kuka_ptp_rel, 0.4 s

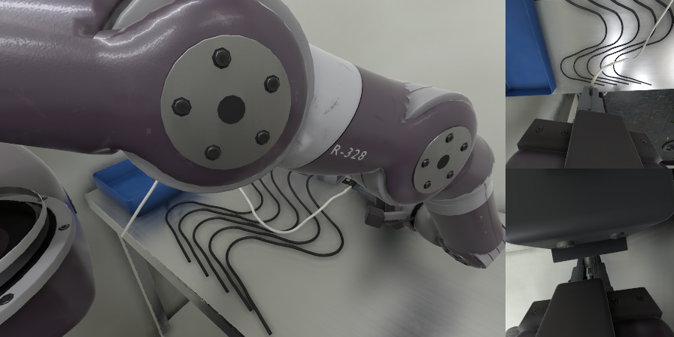R joints 32 102 -1 41 -95 -85 124, 599 -269 56, 52 85 -12, -1 -14 -99, 17. L joints -38 24 15 109 0 31 19, 352 -36 182, 1 0 -100, -32 -95 0, 4. Torso joints 803. Base. Camera 91 -386 373, 68 54 -50, 59 -81 -6

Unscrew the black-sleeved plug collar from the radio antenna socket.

R: PTP_REL {A1 -5.53, A2 -28.28, A3 9.89, A4 26.21, A5 -4.82, A6 31.70, A7 -18.86}
R: GRIP(0.0)
L: PTP_REL {A1 0.10, A2 0.20, A3 -0.10, A4 -0.28, A5 0.06, A6 0.25, A7 -0.15}
L: GRIP(0.0)
